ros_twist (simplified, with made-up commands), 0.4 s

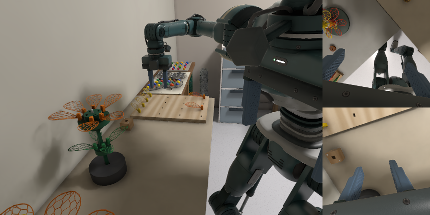R 308 -374 207, 2 0 -100, -81 58 -2, 48. L 312 236 345, 0 0 -100, -1 -100 0, 110. Base. Camera 512 404 518, -23 -86 -46, -95 30 -9

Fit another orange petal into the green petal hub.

right_twist: {linear: {x: -0.220, y: -0.152, z: -0.126}, angular: {x: -0.04, y: 0.05, z: -1.39}}
right_gripper: {position: 0.048}
left_twist: {linear: {x: 0.000, y: 0.000, z: 0.000}, angular: {x: 0.00, y: 0.00, z: 0.00}}
left_gripper: {position: 0.110}
cmd_vel: {linear: {x: 0.000, y: 0.000}, angular: {z: 0.000}}
